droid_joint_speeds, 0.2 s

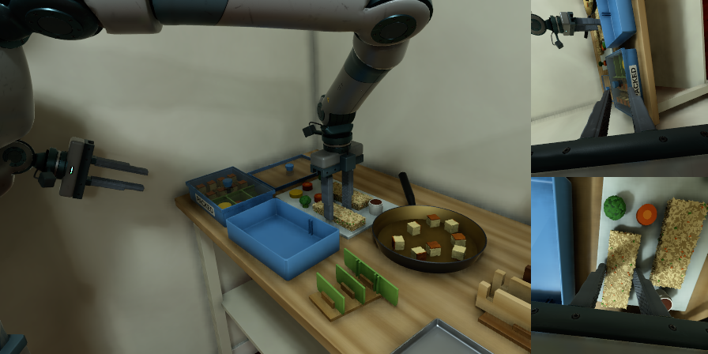R joints 54 82 -95 96 -101 51 -21, 399 -614 32, 0 0 -100, 62 -79 0, 50. L joints -7 9 -42 130 21 -58 74, 375 -139 157, 42 -79 -44, -25 37 -89, 30. Torso joints 867. Base. Camera -441 -532 512, 91 10 -41, 7 -99 -9

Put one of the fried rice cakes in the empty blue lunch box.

[0.06, 0.09, 0.06, 0.11, 0.02, 0.12, 0.00, 0.62, 0.00, 0.00, 0.00, 0.00, 0.00, 0.00, 0.00, 0.77, 0.000, 0.000, 0.000, 0.00]
